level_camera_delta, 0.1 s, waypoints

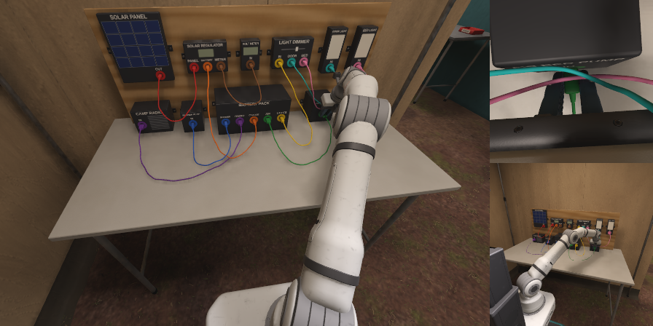R 362 494 838, -8 88 46, 99 1 15, 17. Base. Head -8 44. Camera 550, 0 69 72, 100 0 0

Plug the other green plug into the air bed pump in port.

R500501499504500500483 B501500500 E499500
